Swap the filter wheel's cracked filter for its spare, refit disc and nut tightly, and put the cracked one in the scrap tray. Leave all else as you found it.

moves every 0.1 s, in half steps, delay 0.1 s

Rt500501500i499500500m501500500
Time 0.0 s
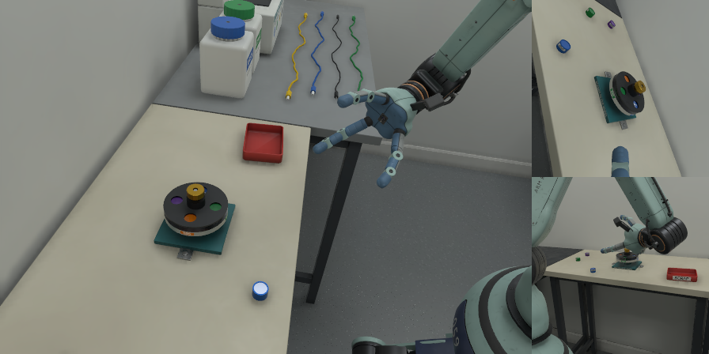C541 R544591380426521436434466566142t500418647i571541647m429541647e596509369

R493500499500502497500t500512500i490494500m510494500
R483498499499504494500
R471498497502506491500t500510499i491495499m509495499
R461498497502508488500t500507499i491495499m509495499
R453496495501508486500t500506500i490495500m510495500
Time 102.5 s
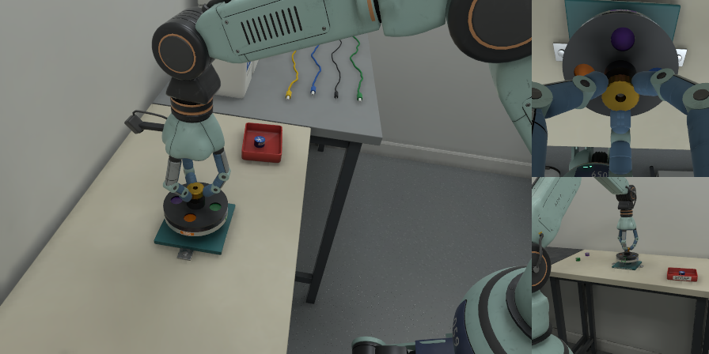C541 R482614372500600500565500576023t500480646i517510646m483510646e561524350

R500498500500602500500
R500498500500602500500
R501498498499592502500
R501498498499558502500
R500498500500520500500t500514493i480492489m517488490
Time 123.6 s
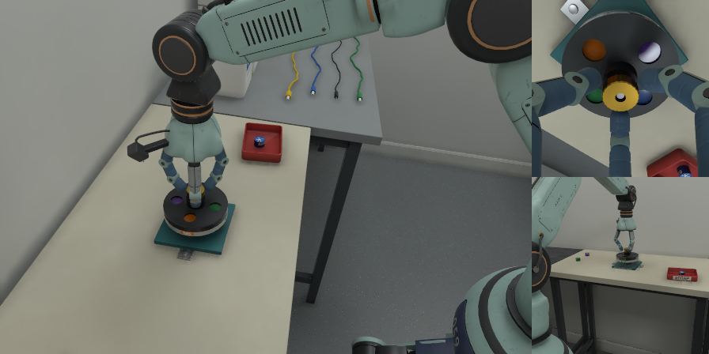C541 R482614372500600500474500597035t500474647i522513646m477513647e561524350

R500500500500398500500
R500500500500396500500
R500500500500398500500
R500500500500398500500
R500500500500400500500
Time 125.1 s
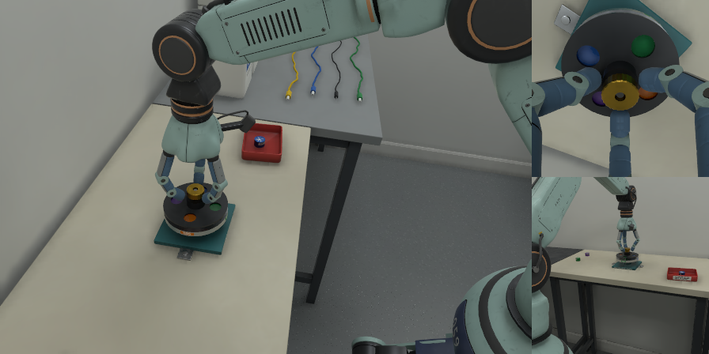C541 R482614372500600500502500400035t500474646i522513646m477513647e561524350

R500500500502440501500
R500500500500480500500
hold
R500500500500500500500
R500500500
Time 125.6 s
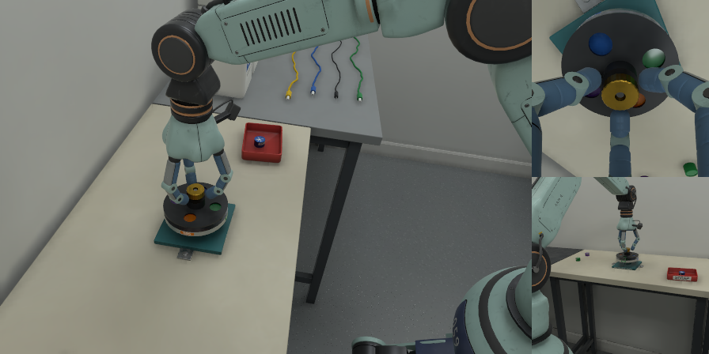C541 R482614372500600500538500407035t500474646i522513646m477513647e561524350

Rt500506500i496497500m505497500
Rt500504499i498499499m503499499
Rt500510496i487493494m514493494
Rt500504500i497498500m504498500
Rt500501500i499500500m501499500
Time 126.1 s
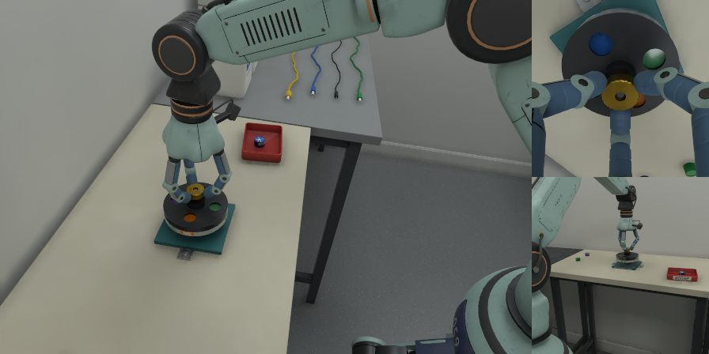C541 R482614372500600500538500407025t500480645i518510645m482510645e561524350

Rt500510496i488493494m513492493
Rt500520489i476486484m525485483
Rt500523487i472483480m529483479
Ri473484481
hold
R500498500500502500500
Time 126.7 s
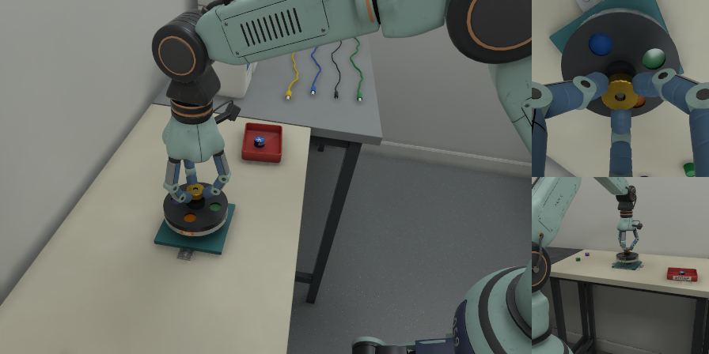C541 R482614372500600500538500407022t500481645i516510644m484510645e561524350

R500498500500516500500
R500498500500534500500
R500498500500562500500
R500498500500586500500
R502498501499596502500
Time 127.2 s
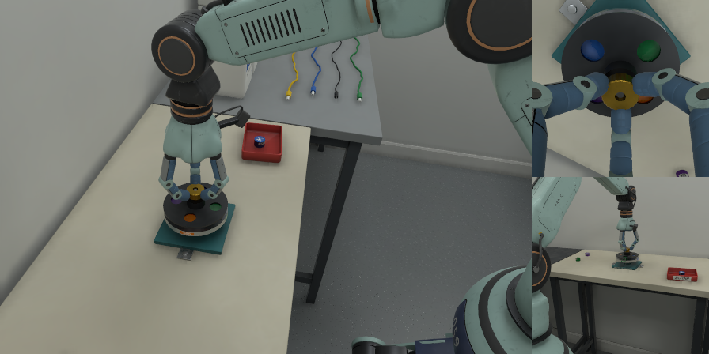C541 R482614372500600500503500400022t500481645i517510644m484510645e561524350

R502498501499600502500
R500498500500600500500
R500498500500600500500
R500498500499598502500m526482480
R501498498499600502500
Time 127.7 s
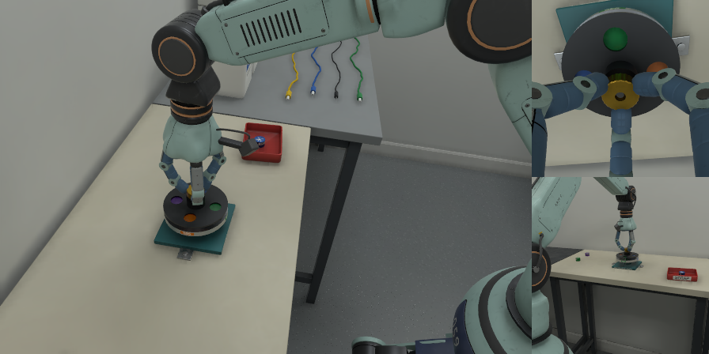C541 R482615373500600501421500438022t500481645i517510644m484510645e561524350

R501498498497600500500
R500498500497600500500
R500498500500600500500
R501498498500600500500
R501498498499602502500
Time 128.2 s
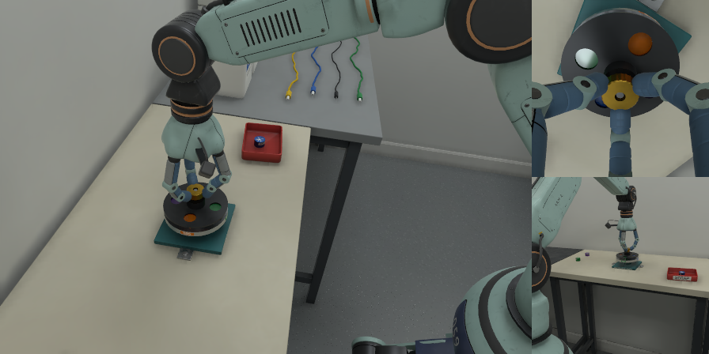C541 R482615373500600500404500527022t500481645i516510644m483510645e561524350

R500498500499598502500
R500498500500598500500
R498498499500598500500
R498498499499600502500
R500498500499600502500i475483482
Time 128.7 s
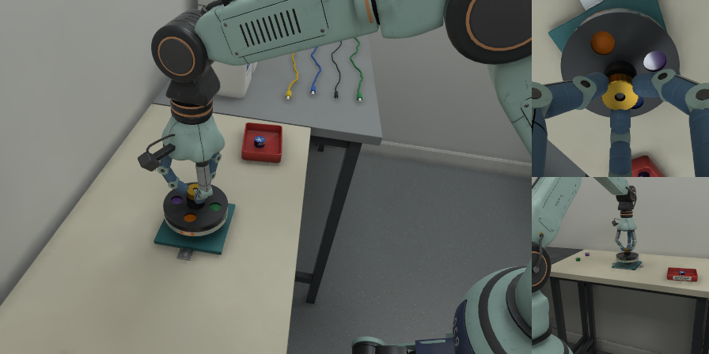C541 R482615373501600500464500593022t500481645i516510644m483510645e560524350

R500498500499602502500
R498498499500596500500
R498498499500588500500
R497498500502578501500i472486481m525481481
R496498502502566501500
